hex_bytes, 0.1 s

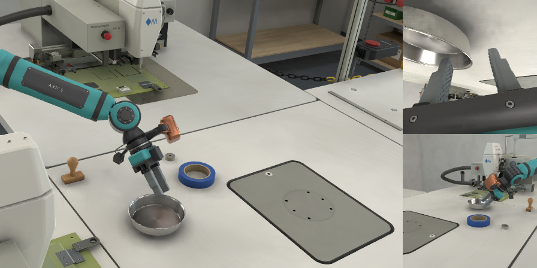R -15 853 1208, 54 73 -43, 29 33 90, 47. Camera 906, 5 48 87, 99 -11 0

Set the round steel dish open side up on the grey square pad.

7FA7F7839800800800918
